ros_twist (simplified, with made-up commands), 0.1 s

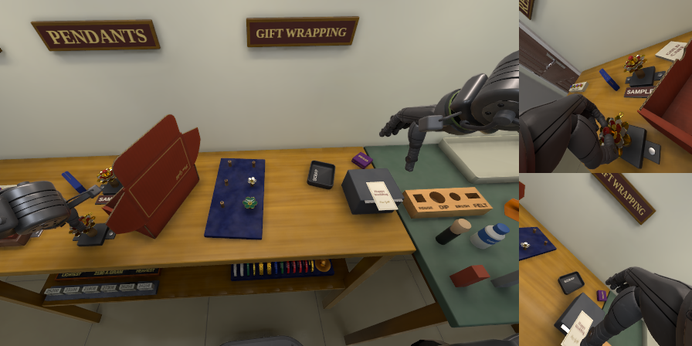R 435 -312 257, 0 0 -100, 100 0 0, 81, tips 13 -10 103, 18 89 104, 3 90 105, -11 90 102, -24 88 86. L 437 408 69, -1 0 -100, -66 -75 1, 6, tips 14 -24 90, 15 -48 92, 6 -37 62, -8 -34 55, -18 -33 50. Base. Camera 131 -7 564, 65 -6 -76, -9 -100 0

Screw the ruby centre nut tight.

right_twist: {linear: {x: 0.000, y: 0.000, z: 0.000}, angular: {x: 0.00, y: 0.00, z: 0.00}}
right_gripper: {position: 0.081}
right_thumb: {thumb_x: 0.000, thumb_y: 0.000, thumb_z: 0.000}
right_index: {index_x: 0.000, index_y: 0.000, index_z: 0.000}
right_middle: {middle_x: 0.000, middle_y: 0.000, middle_z: 0.000}
right_ring: {ring_x: 0.000, ring_y: 0.000, ring_z: 0.000}
right_little: {little_x: 0.000, little_y: 0.000, little_z: 0.000}
left_twist: {linear: {x: 0.002, y: 0.002, z: 0.005}, angular: {x: 0.01, y: 0.01, z: -1.84}}
left_gripper: {position: 0.000}
left_thumb: {thumb_x: 0.005, thumb_y: -0.034, thumb_z: -0.022}
left_index: {index_x: 0.010, index_y: 0.036, index_z: -0.028}
left_middle: {middle_x: 0.000, middle_y: 0.000, middle_z: 0.000}
left_ring: {ring_x: 0.000, ring_y: 0.000, ring_z: 0.000}
left_little: {little_x: 0.000, little_y: 0.000, little_z: 0.000}
cmd_vel: {linear: {x: 0.000, y: 0.000}, angular: {z: 0.00}}
